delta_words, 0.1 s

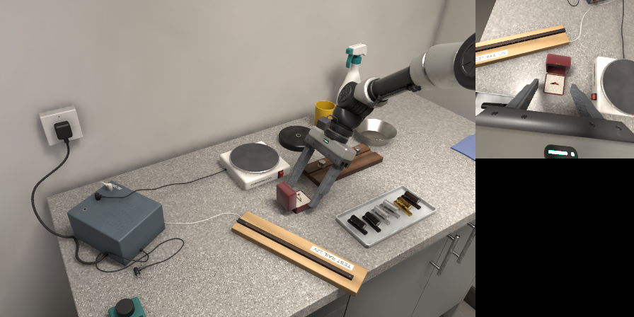R 175 673 776, -43 87 -25, -50 0 86, 84. Camera 713, 0 59 81, 100 -1 0

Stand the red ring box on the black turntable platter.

R left 7 down 19 near 4 tipaway 0
